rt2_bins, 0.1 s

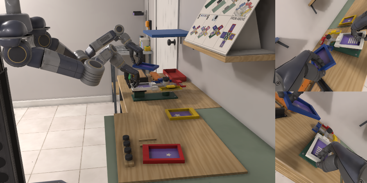R 572 142 85, 4 1 -100, 100 6 5, 7, tips 15 33 125, 24 55 126, 6 56 125, -11 43 56, -22 41 51. L 631 363 166, 5 -3 -100, -86 50 -6, 7, tips 14 -34 125, 24 -56 125, 7 -57 125, -10 -43 56, -22 -42 51. Base. Camera 395 -1306 517, 13 94 -31, 99 -15 -2

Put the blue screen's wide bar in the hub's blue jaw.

0 129 121 128 128 128 137 255 128 128 128 128 128 128 128 128 128 128 128 128 128 128 128 128 128 128 128 128 128 255 128 128 128 128 128 128 128 128 128 128 128 128 128 128 128 128 128 128
